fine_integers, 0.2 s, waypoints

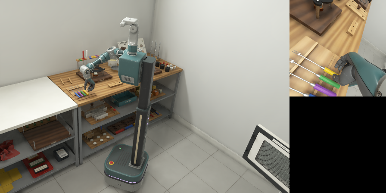R 504 -114 863, 24 23 -94, -49 -81 -33, 19, tips 15 30 124, 22 64 125, 4 64 125, -12 64 122, -28 66 110. Base. Camera -476 1652 2037, 19 -83 -52, -95 -29 11
50369,-11394,86250,-27244,7851,-2410,1875,1499,2981,12444,2151,6359,12513,405,6353,12515,-1238,6427,12160,-2794,6584,10959,0,0,0

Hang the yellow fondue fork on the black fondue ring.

50460,-11308,85867,-27246,7849,-2400,1907,1491,2891,12418,2153,6437,12586,409,6300,12512,-1235,6264,12160,-2788,6590,10957,1,0,1
